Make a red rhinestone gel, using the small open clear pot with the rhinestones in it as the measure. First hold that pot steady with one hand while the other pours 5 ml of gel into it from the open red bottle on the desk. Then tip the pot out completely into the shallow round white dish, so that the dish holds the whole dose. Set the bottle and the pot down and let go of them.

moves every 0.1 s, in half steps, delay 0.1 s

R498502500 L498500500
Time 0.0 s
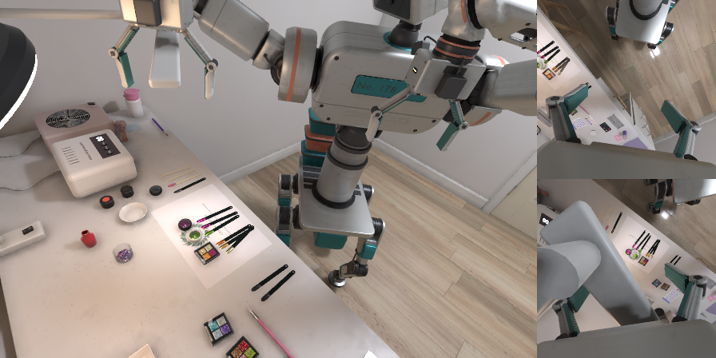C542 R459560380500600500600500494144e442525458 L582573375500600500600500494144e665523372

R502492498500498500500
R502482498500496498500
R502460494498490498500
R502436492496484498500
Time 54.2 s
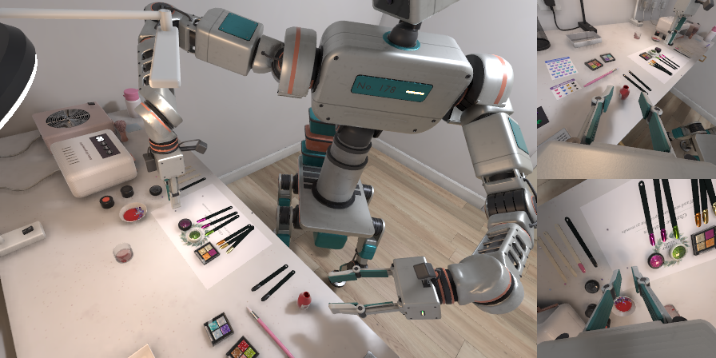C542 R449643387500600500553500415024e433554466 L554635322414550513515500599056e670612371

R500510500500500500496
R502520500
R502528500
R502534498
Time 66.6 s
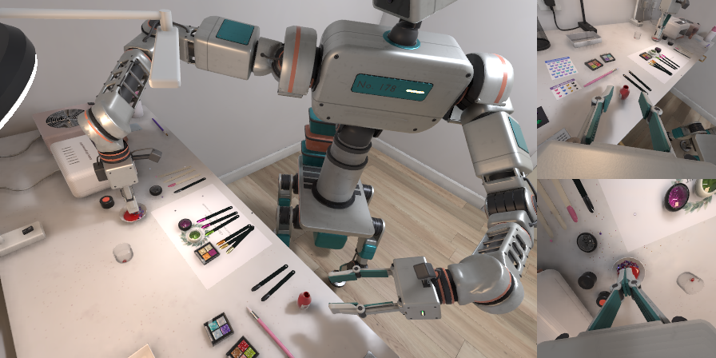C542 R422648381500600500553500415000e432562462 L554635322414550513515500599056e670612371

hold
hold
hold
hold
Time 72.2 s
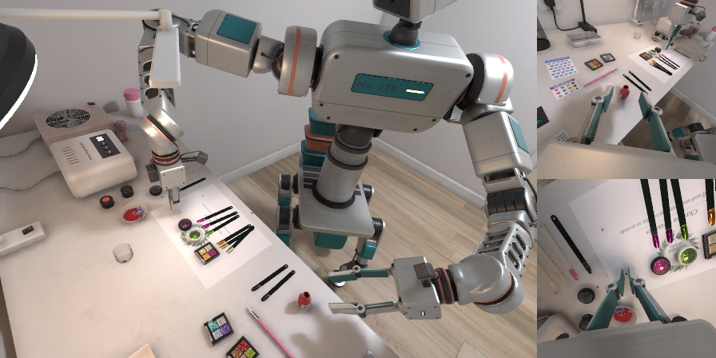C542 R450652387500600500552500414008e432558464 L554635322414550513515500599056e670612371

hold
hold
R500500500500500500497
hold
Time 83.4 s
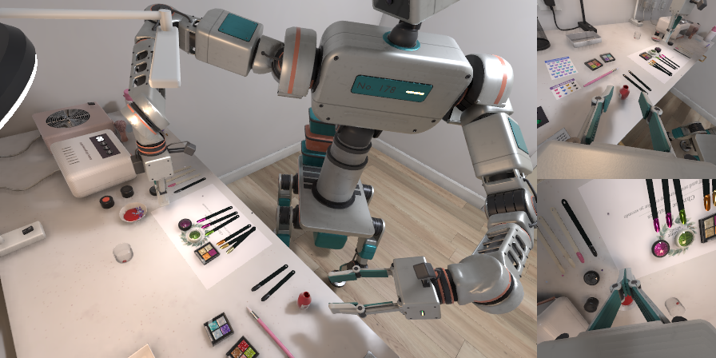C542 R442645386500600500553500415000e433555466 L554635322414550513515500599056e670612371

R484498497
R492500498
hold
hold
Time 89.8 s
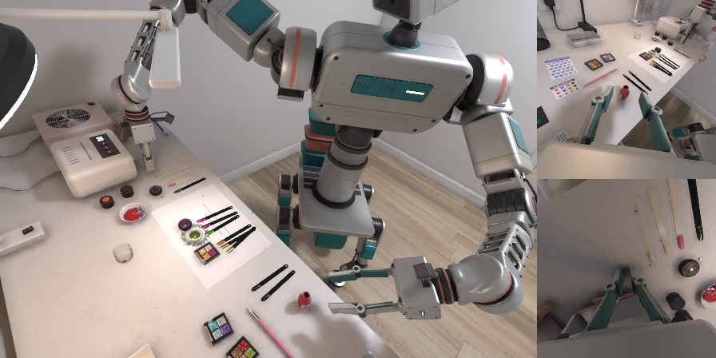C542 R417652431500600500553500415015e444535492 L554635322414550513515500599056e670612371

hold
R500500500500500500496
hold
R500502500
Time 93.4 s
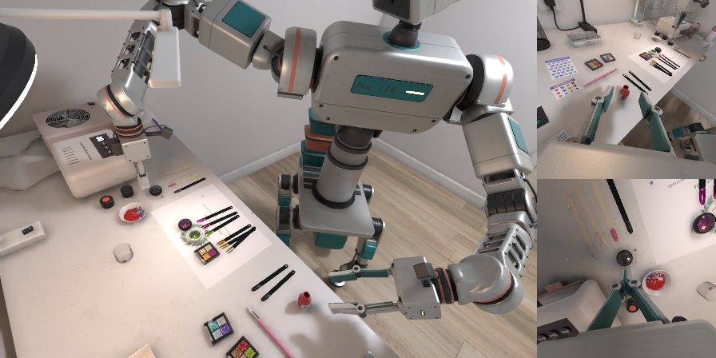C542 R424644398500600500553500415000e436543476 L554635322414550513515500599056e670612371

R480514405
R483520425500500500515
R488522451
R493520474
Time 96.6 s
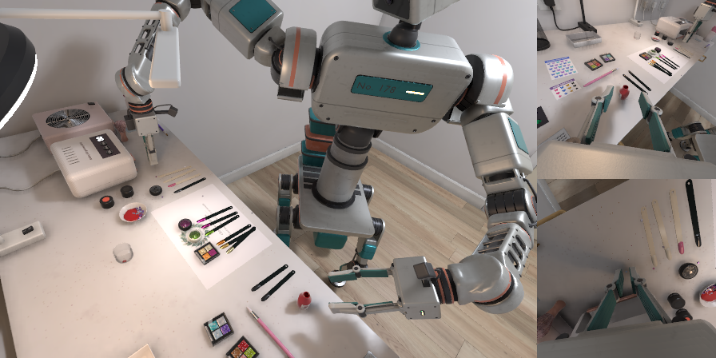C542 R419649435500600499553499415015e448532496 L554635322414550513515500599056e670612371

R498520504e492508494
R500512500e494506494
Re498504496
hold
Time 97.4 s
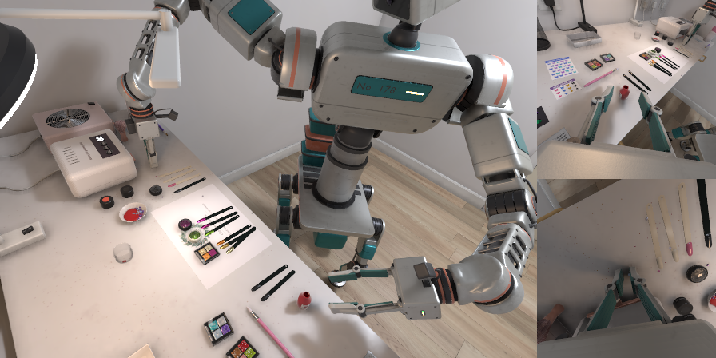C542 R418652436500600500553500415015e446533495 L554635322414550513515500599056e671612371

hold
hold
hold
R500506498500500500496
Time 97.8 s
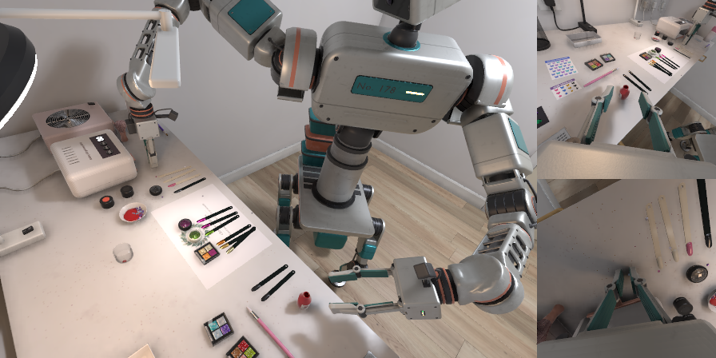C542 R418652436500600500553500415015e446533495 L554635322414550513515500599056e671612371

R500506498500500500492
R500508498
R500506500500500500503
R500506500500500500495
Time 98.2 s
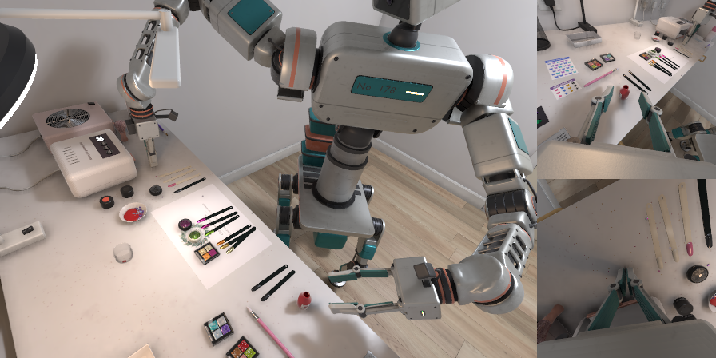C542 R418652436500600500553500415004e446533495 L554635322414550513515500599056e671612371

hold
hold
hold
hold
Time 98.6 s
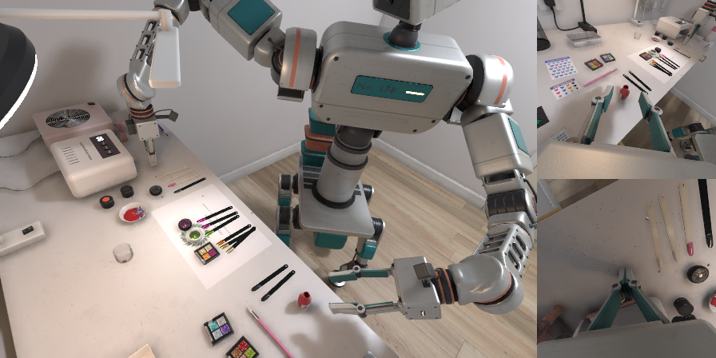C542 R418652436500600500552500415000e446533495 L554635322414550513515500599056e671612371

hold
hold
hold
R500500500
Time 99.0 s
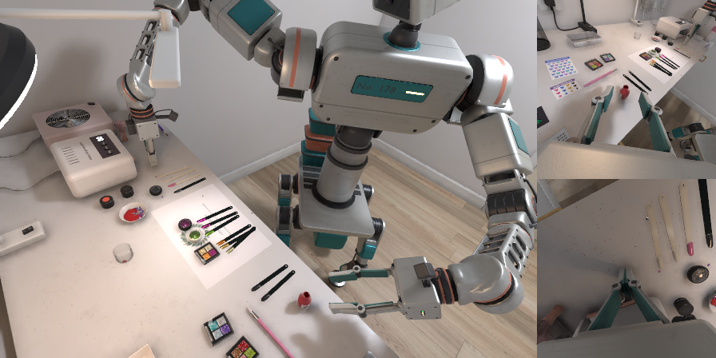C542 R418652436500600500552500415000e446533495 L554635322414550513515500599056e671612371

R500492500
R502484498
R504470492
R507464482
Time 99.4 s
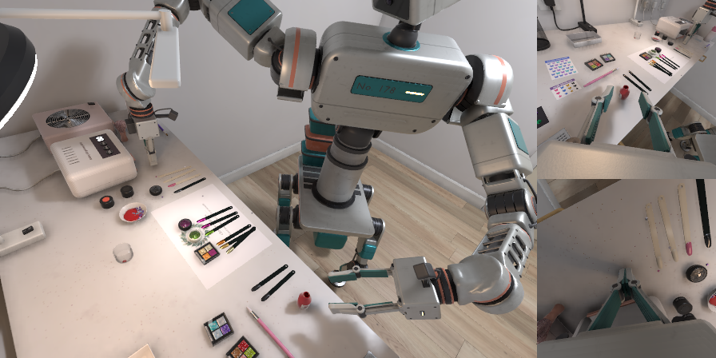C542 R418651436500600500553500415000e447533495 L554635322414550513515500599056e671612371

R512462463
R519466441
R528476415e478510459
R531486395e467522444
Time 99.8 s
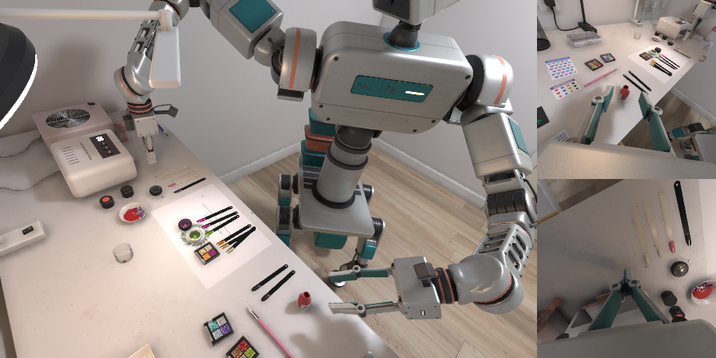C542 R420645430500600500553500415000e447530494 L554635322414550513515500599056e671612371

R529494383e459536434
R524498377e457544426
R514502375e456560422
R504504374e458572422
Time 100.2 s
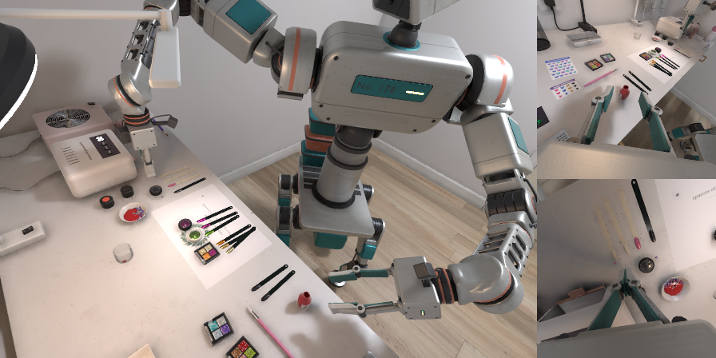C542 R425644411500600501553501415000e441535484 L554635322414550513515500599056e670612371

R490506375e460586422
R482508381
R479512395
R480518413498502500516
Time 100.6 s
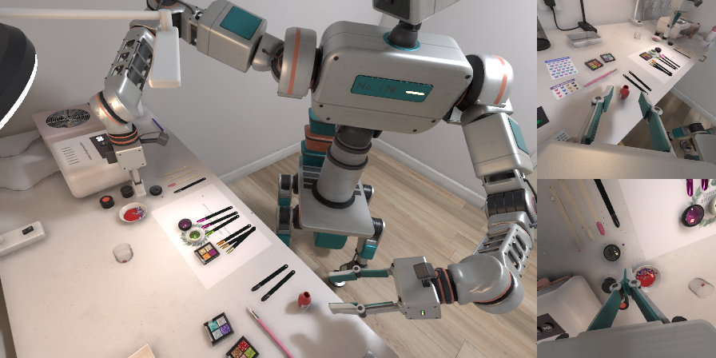C542 R423645391500600501553500415000e434548470 L554635322414550513515500599056e671612371

R485522441
R492522464
R497516482500500502500
R498510492
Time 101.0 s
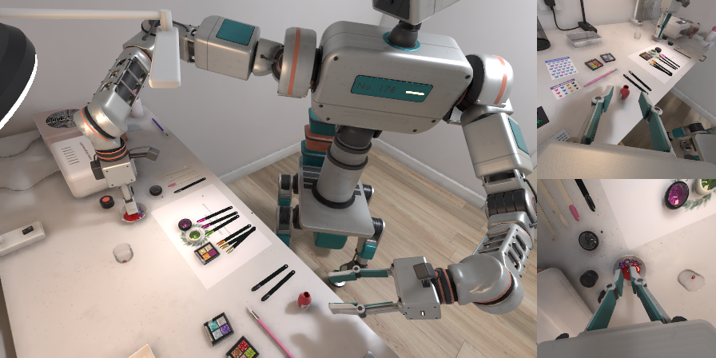C542 R421648381501600500552500414016e432561462 L554635322414550513515500599056e671612371

hold
hold
hold
hold
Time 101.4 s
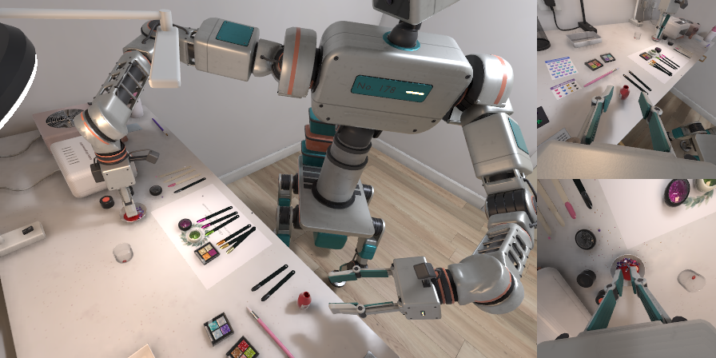C542 R421649380500600500552500415016e432563461 L554635322414550513515500599056e671612371

hold
hold
hold
hold
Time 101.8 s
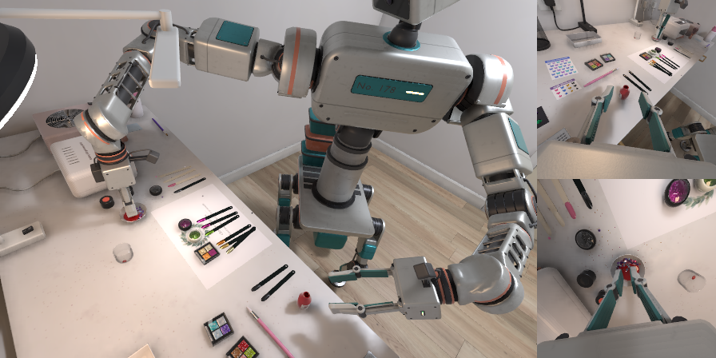C542 R421649380500600500552500415016e432563461 L554635322414550513515500599056e671612371

hold
hold
hold
hold
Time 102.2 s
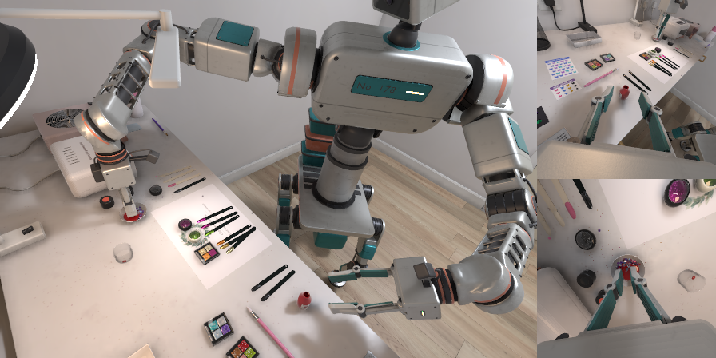C542 R421649380500600500552500415016e432563461 L554635322414550513515500599056e670612371

hold
hold
hold
hold
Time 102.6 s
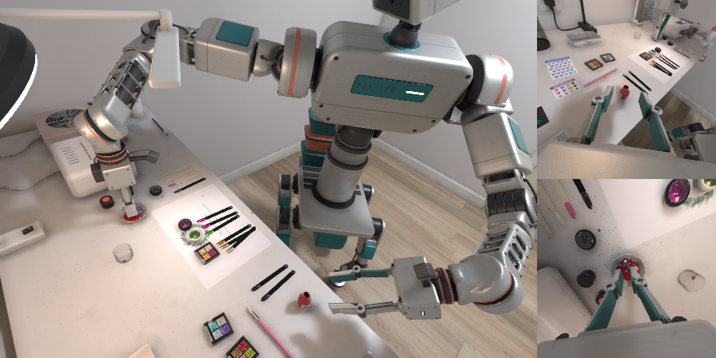C542 R421649380500600500552500415016e432563461 L554635322414550513515500599056e670612371

hold
hold
hold
hold
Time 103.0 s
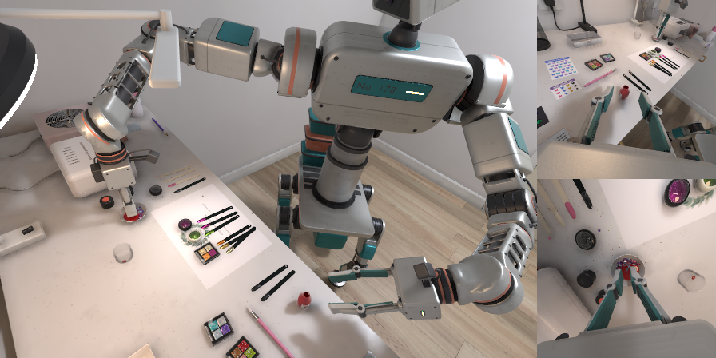C542 R421649380500600500552500415016e432563461 L554635322414550513515500599056e671612371

hold
R502496500500498500500
R502490502500496500500
R506482506500484500500
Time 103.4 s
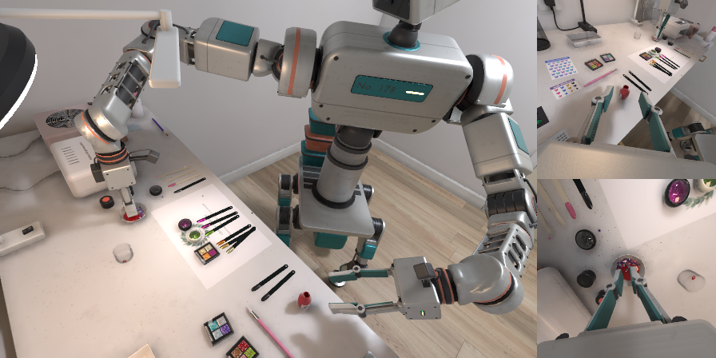C542 R421649380500600500552500415016e432563461 L554635322414550513515500599056e671612371

R512478511500468500500
R519478519500442500500
R527482527500422500500
R532486534500404500500
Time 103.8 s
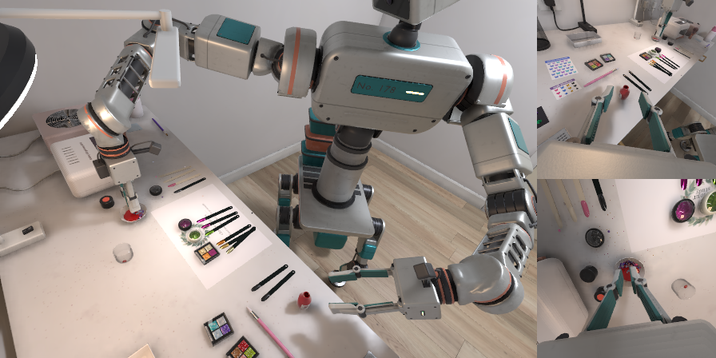C542 R423645382500600500569500428016e432560463 L554635322414550513515500599056e670612371

R536490538500394498500
R536494538500388498500e508468536
R536498538500386498500e508474536
R534500540500384498500e507482530
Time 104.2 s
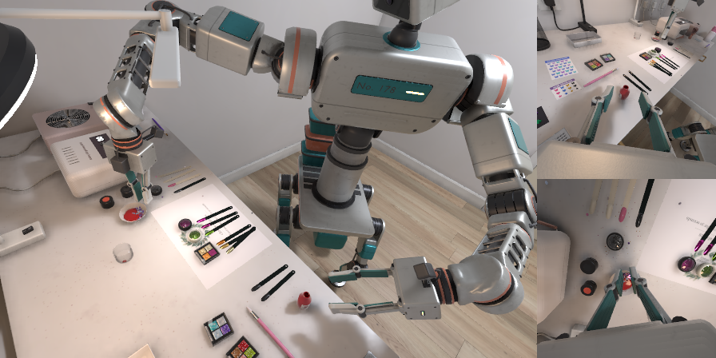C542 R429644388500600500598500479016e433553468 L554635322414550513515500599056e670612371

R532500540500384500500e508480532
R530504539500386500500e507486530
R528508537500390500500
R525516531500404498500
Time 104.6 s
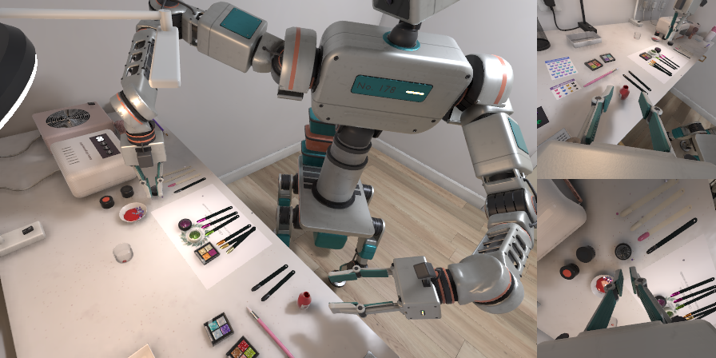C542 R434644395500600500590500543016e434550473 L554635322414550513515500599056e670612371

R519522527500422498500
R513532519502448498500
R508536510500470500500
R504534504500486500500
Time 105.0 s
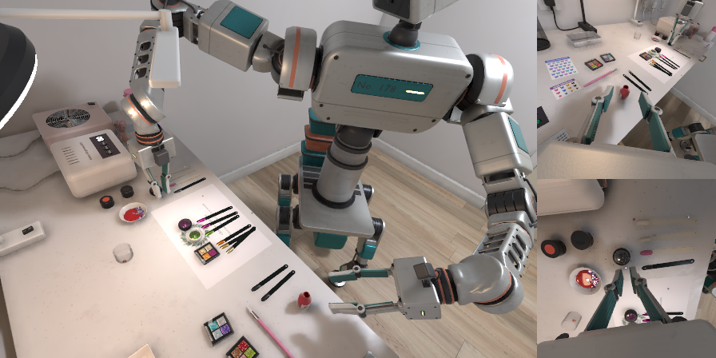C542 R437648399501600500565500576016e435549476 L554635322414550513515500599056e670612371

R502528502
R500518500
R500510500500500500496
R500506500
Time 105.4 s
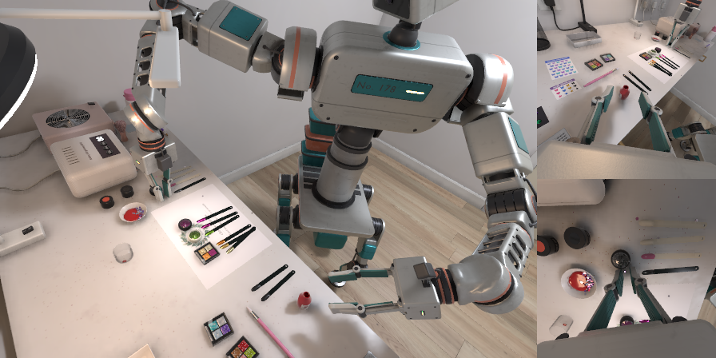C542 R438652399501600500562500579016e434550475 L554635322414550513515500599056e670612371

hold
hold
R500506500500500500497
hold
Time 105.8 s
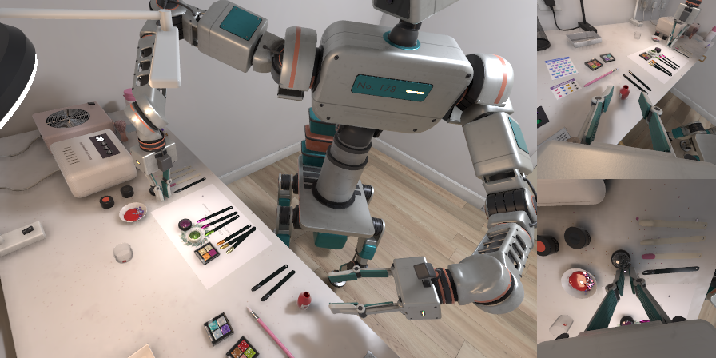C542 R438652399500600500562500579010e434550475 L554635322414550513515500599056e670612371

R500504502500500500497
hold
R500504500
hold
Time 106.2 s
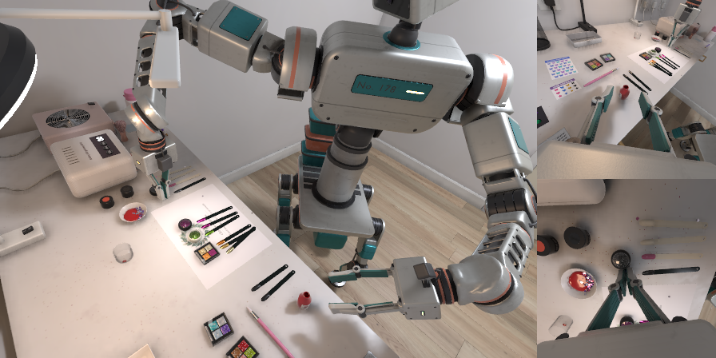C542 R438652399500600500562500579003e434550475 L554635322414550513515500599056e670612371

hold
R500506500
hold
hold
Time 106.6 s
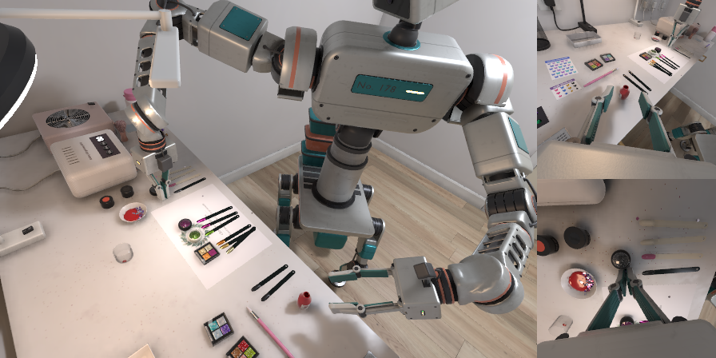C542 R438652399500600500562500579003e434551475 L554635322414550513515500599056e670612371

hold
hold
hold
hold
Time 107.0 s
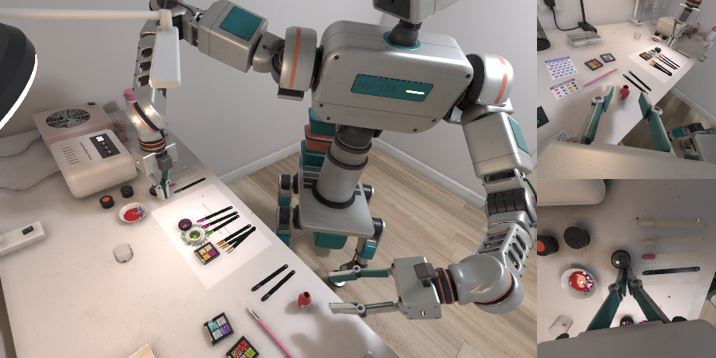C542 R438652399500600500562500579003e434551475 L554635322414550513515500599056e670612371

hold
hold
hold
hold
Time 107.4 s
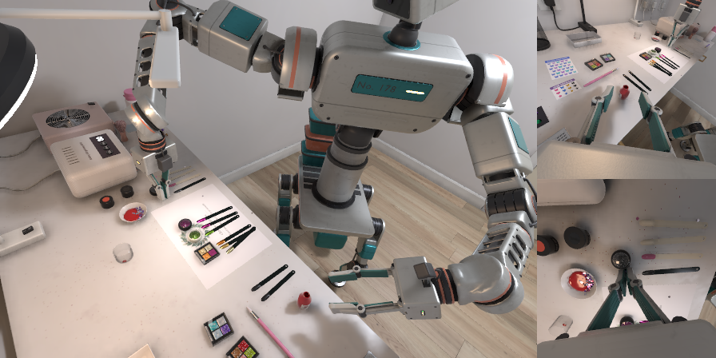C542 R438652399500600500562500579003e434551475 L554635322414550513515500599056e670612371

hold
hold
hold
hold
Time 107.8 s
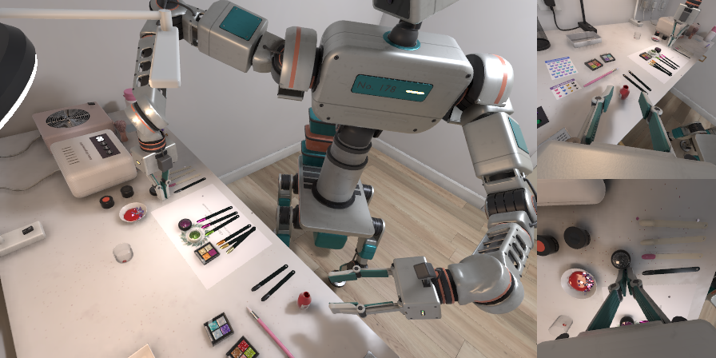C542 R438652399500600500562500579003e434551475 L554635322414550513515500599056e670612371

hold
hold
hold
hold
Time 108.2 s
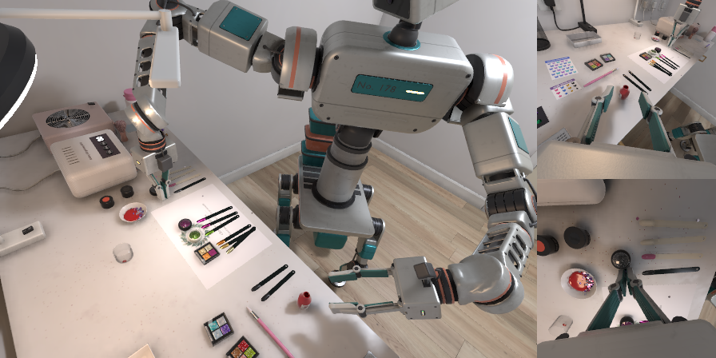C542 R438652399500600500562500579003e434551475 L554635322414550513515500599056e670612371

hold
hold
hold
hold
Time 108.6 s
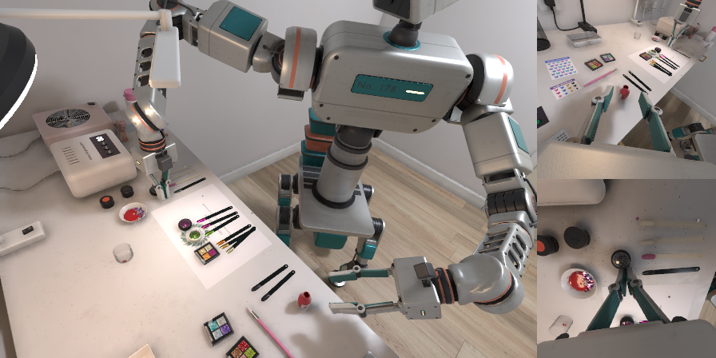C542 R438652399500600500562500579003e434551475 L554635322414550513515500599056e670612371

hold
hold
hold
hold
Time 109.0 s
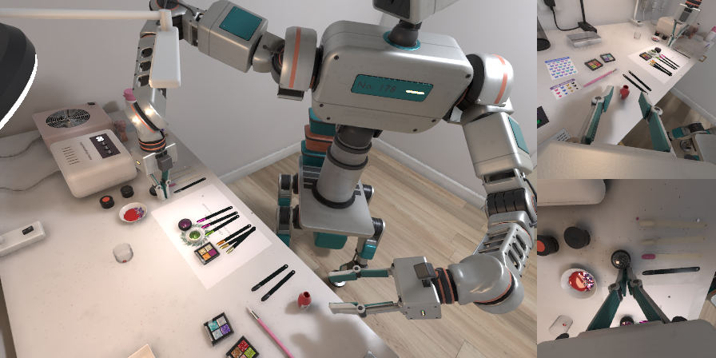C542 R438652399500600500562500579003e434551475 L554635322414550513515500599056e670612371

hold
hold
hold
hold
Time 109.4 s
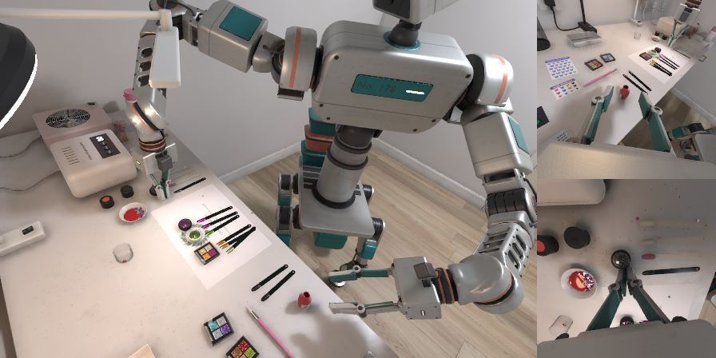C542 R438652399500600500562500579003e434551475 L554635322414550513515500599056e670612371

hold
hold
hold
hold
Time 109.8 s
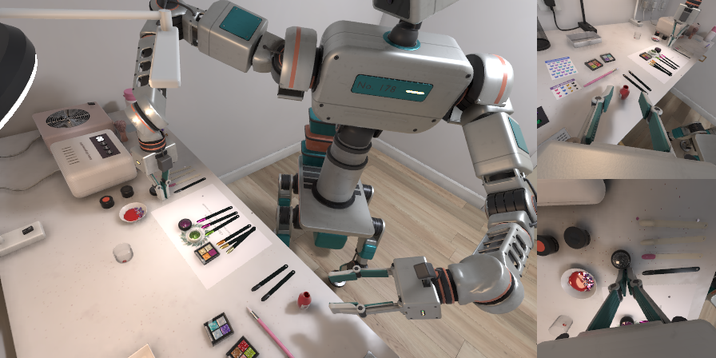C542 R438652399500600500562500579003e434551475 L554635322414550513515500599056e670612371

hold
R500506500500500498495
hold
hold
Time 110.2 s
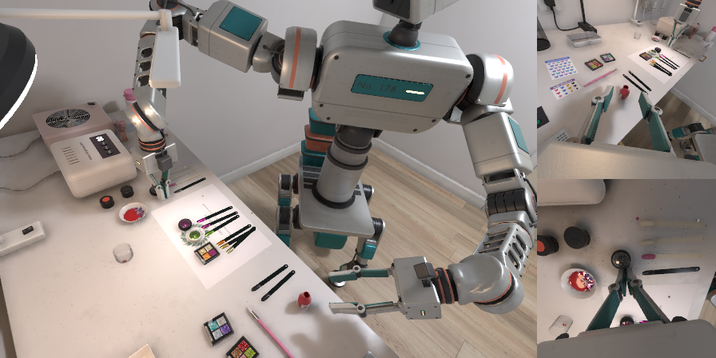C542 R438652399500600500562500579003e434551475 L554635322414550513515500599056e670612371

hold
hold
hold
hold
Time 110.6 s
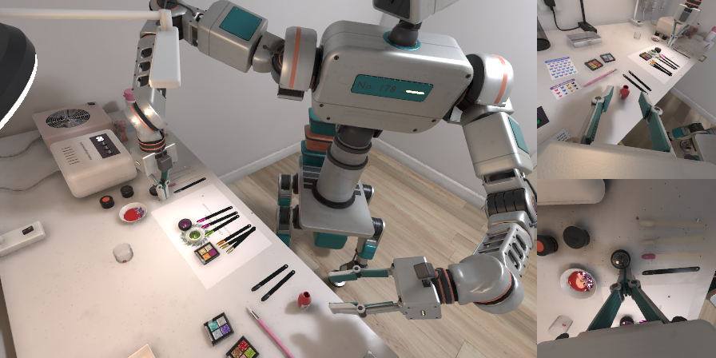C542 R438652399501600500562500579000e434551475 L554635322414550513515500599056e670612371

hold
hold
hold
R500502500
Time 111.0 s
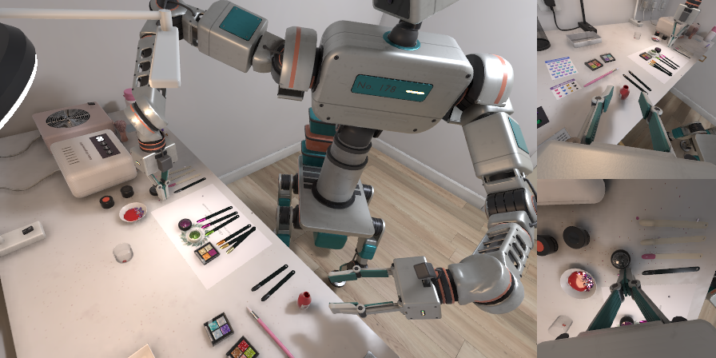C542 R438652399501600500562500579000e434551475 L554635322414550513515500599056e670612371

R500500500
R500494500
R500486500
R498476500
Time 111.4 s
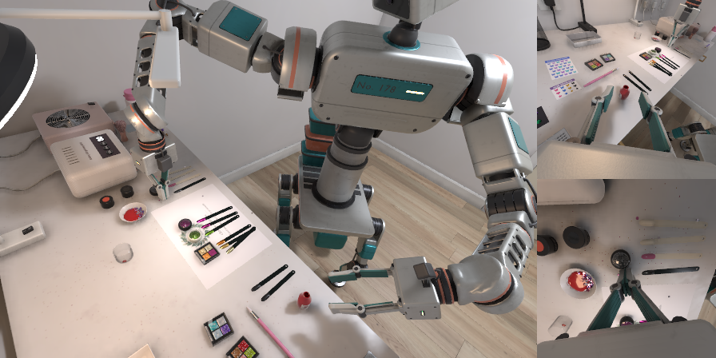C542 R438652399501600500562499579000e434551475 L554635322414550513515500599056e670612371

R500470500
R500466500
R500470500
R500478500
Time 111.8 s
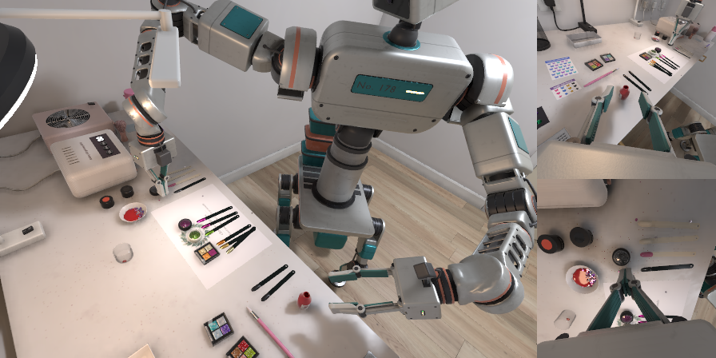C542 R438647399501600500562500579000e435549476 L554635322414550513515500599056e670612371

R498486500
hold
hold
hold
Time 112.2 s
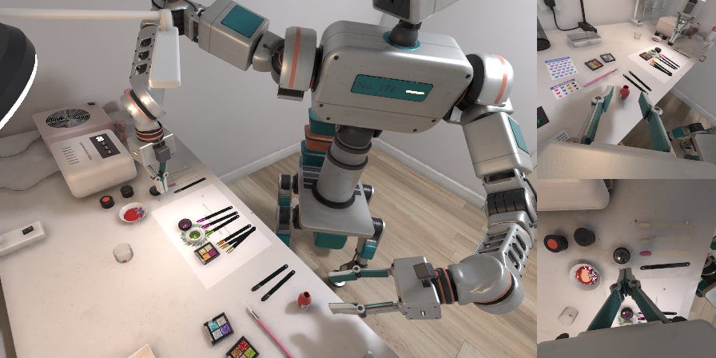C542 R437645399501600500562500579000e435548477 L554635322414550513515500599056e670612371

hold
hold
hold
hold
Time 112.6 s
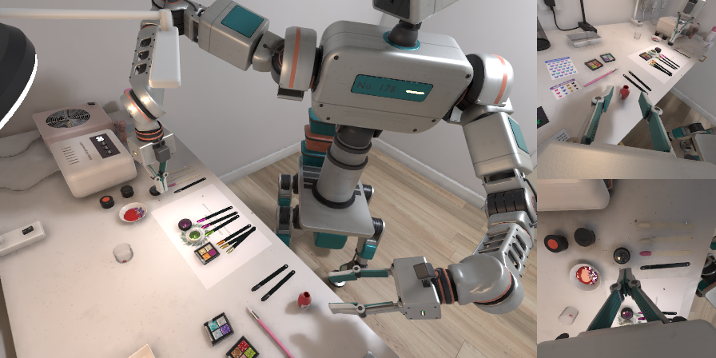C542 R437645399501600500562500579000e435548477 L554635322414550513515500599056e670612371

R500502500500500500510
R500502498500500500509
R498504496500500502513
R494506492
